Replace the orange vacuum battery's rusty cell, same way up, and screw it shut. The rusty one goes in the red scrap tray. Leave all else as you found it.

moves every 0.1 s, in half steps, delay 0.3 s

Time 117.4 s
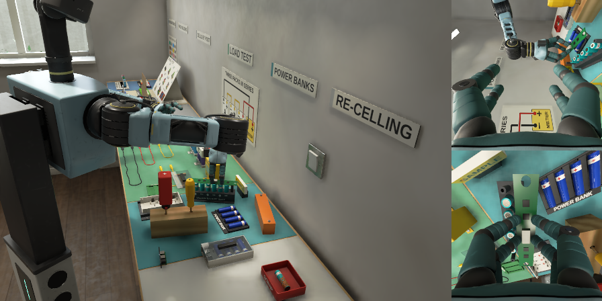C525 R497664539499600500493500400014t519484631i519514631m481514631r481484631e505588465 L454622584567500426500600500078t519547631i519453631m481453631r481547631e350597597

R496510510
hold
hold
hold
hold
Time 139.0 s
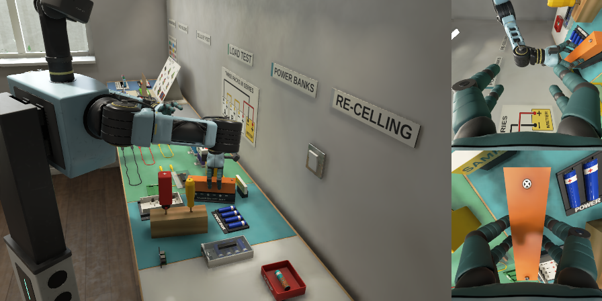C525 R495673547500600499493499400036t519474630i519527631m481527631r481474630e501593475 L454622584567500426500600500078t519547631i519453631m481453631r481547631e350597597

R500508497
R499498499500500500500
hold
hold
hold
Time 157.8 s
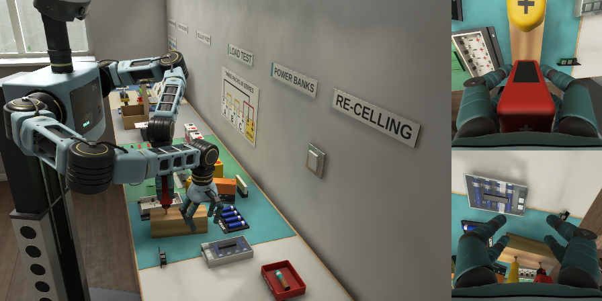C525 R487657464499600500415499448062t519460631i519539631m481539631r481461631e431587414 L455651495500600500520500402035t519525630i519473631m481475631r481523631e455566565

R497494503 L497414503e491464517
R497470511504502499500 L497412503e490466513
R498438521510506499500 L500412506500498500500e488466517
R499406534516510499500 L514404523500486500500e487462532
R499388545524514499500 L529400547500468500500e485458551
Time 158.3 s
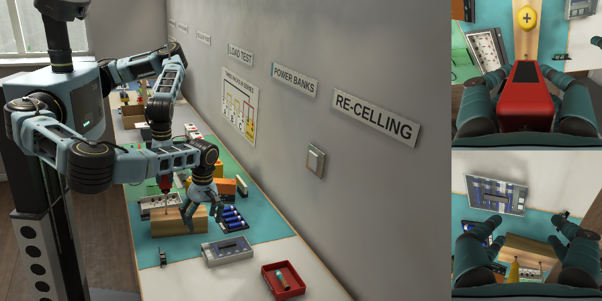C525 R487656464499600500415499448072t519456631i519544631m481544631r481456631e431587414 L455635495500600500520500402035t519524630i519473631m481475631r481523630e453558568

R500396572537520501500 L551414579500448500500e483464575
R503420598551526501500 L566438603500432500500e482474587
R505456620561532505500 L579466619500420500500
R507482633569534508500 L583484626501414499500
R506496636575536514500 L586496626501414499500
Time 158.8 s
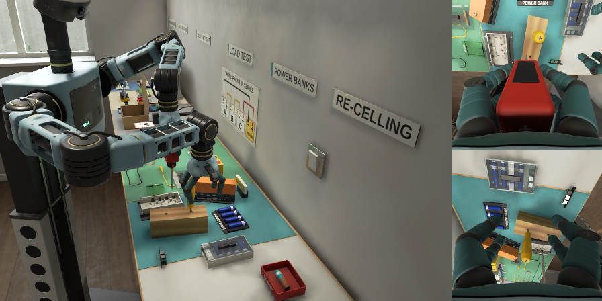C525 R487636474501598519410509458072t519456631i519544631m481544631r481456631e430582413 L461616504500600500541499409035t519524630i519473631m481475631r481523630e450549577

R505502637576534515500 L583500626501414499500
R504504636578532520500 L580500620501416499500
R504504636576528521500 L575498614501420499500
R504504625569524522500 L562498596503434497500e484504535
R504504613559520521500 L547498574503450497500e488502522
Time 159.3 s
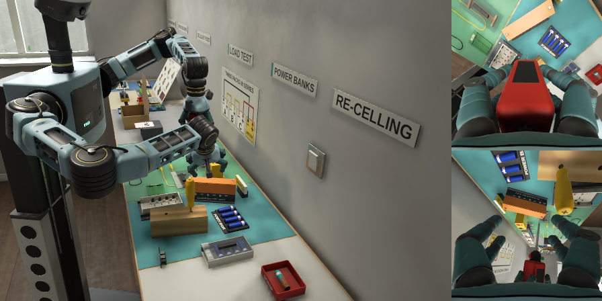C525 R489632505504576565402515489072t519456631i519544631m481544631r481456631e431590415 L480613530501600499588499452035t519524630i519473631m481475631r481523630e446549597

R504500596541514513500 L526500544501470499500e494500511
R503496583 L511498520
R502490576 L501498504
R500490569 L497498500501498499500
R501490555
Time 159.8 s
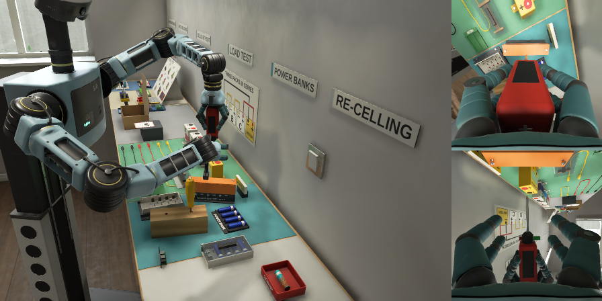C525 R491631531507542590400500508072t519456631i519544631m481544631r481456631e433606426 L492613548501600500600499490035t519524630i519473631m481475631r481523630e442550606

R501494538500500500500
R510496519
R517498506 L497496497
R523498498
R521498496
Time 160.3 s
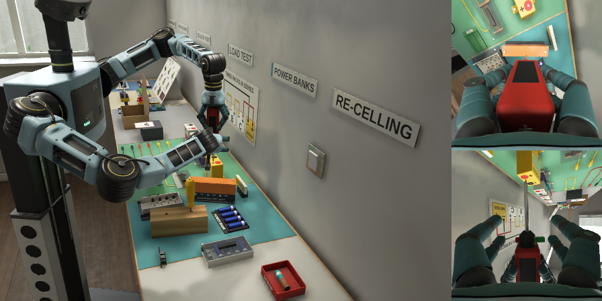C525 R492630544507541591400500508072t519456631i519544631m481544631r481456631e437606436 L492613548502600501600498492035t519524630i519473631m481475631r481523630e442550606

R516498496
Rm500495500
Rm500497500
R493498498m500496500 Lt499468485i500549468m500546470
R482498498
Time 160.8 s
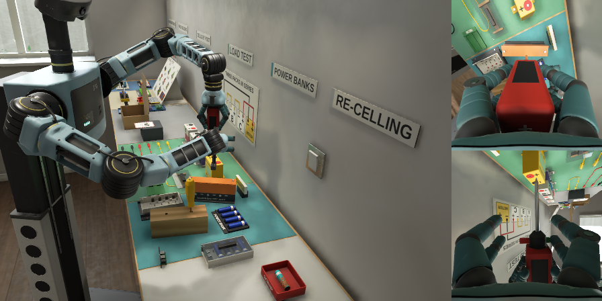C525 R497629544507541591400500508072t519456631i519544631m481547631r481456631e439606439 L493613548502600501600498492035t519524630i519473631m481475631r481523630e442550606

R469498500m500495501
R467498501
R476500501m500500501
Rm500501500
R493498498
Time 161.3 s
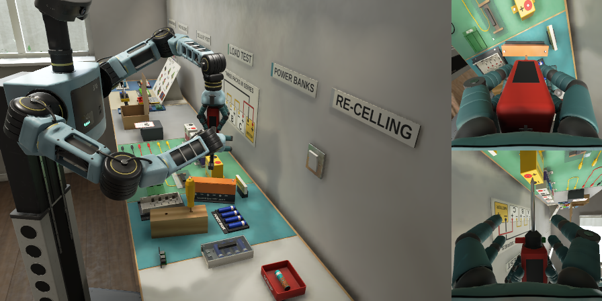C525 R494629545508541591400500508072t519456631i519544631m481543631r481456631e438606438 L492613548502600501600498492035t519524630i519474631m481475631r481523630e442550606

R496498499m500501499
hold
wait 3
R494498497 L496496496
hold
hold
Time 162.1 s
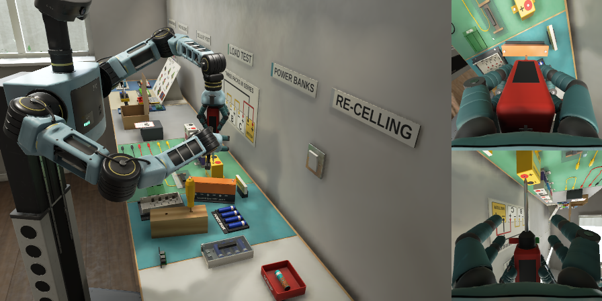C525 R492629545508541591400500508072t519456631i519544631m481544631r481456631e438606436 L492613548502600501600498492035t519524630i519474631m481475631r481523630e442550606

R497498497
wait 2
R495492472t500502500i500496500m500495500r500504500
R494486445t500506500i500490500m500489500r500510500 L493498498
R490482423t500501500i500499500m500500501r500501500 L472500500
R489480416i500502500m500503500r500498500 L445504501
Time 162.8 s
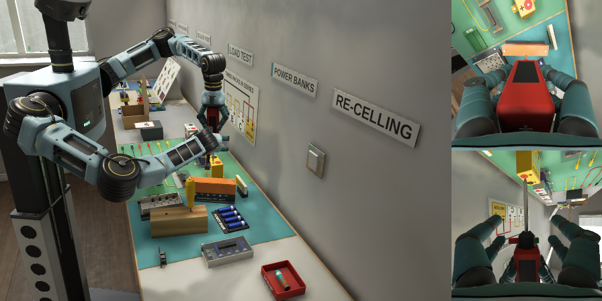C525 R492629544508541591400500508072t519456631i519544631m481544631r481456631e437606436 L492613548502600501600498492035t519524630i519474631m481475631r481523630e442550606

R489480416 L419508503501500501500
R490480418 L408508503
R490482418 L415508504503500503500
R491482425499500501500 L433506503
R495484466489500503500 L459504501
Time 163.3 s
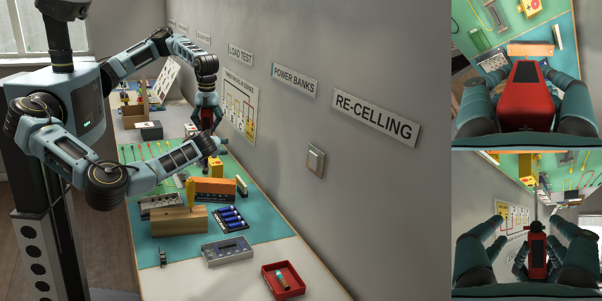C525 R491626529508541591400500509068t519458631i519542631m481542631r481458631e432605424 L485614548502600501600498492035t519524630i519474631m481475631r481523630e439550610

R501486521475502502500 L480500500
R507492585459504504500 L493498501
R509506625452506505500
R508544623456508504500
R504588593466506502500
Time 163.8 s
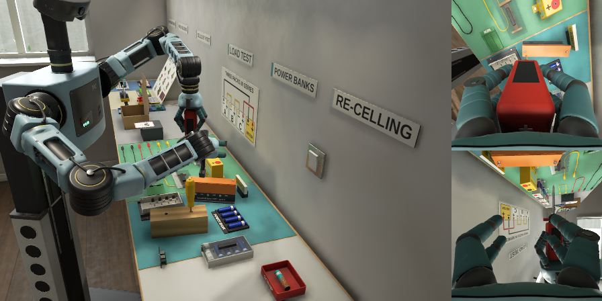C525 R490623518508546588400500509069t519457631i519543631m481543631r481457631e430601418 L472616548501600502600499492035t519524630i519474631m481475631r481523630e436550614

R499620551480504500500
R497632517
R496620501
R494596497
R496558499
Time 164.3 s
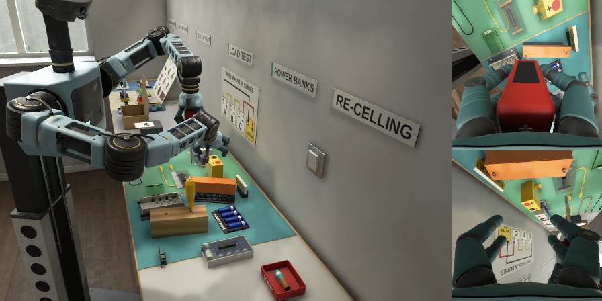C525 R492636540509570571401499513069t519457631i519543631m481543631r481457631e442594438 L472616549501600502600500492035t519524630i519474631m481475631r481523630e436550614

hold
hold
hold
hold
R497502523 L496522496e507504493
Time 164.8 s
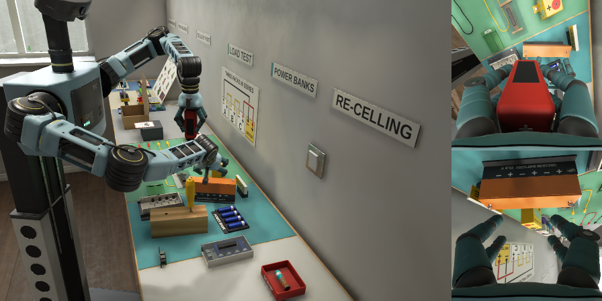C525 R492654541509570570401500513069t519457631i519543631m481543631r481457631e441603442 L472616549501600502600500492035t519524630i519474631m481475631r481523630e436550615

R495510544 L493546493e513508490
R495530544 L493556496e514512489
R497546525 L494550497t500469486r500457474
R497544508 L496534499
R496530501 L496522496
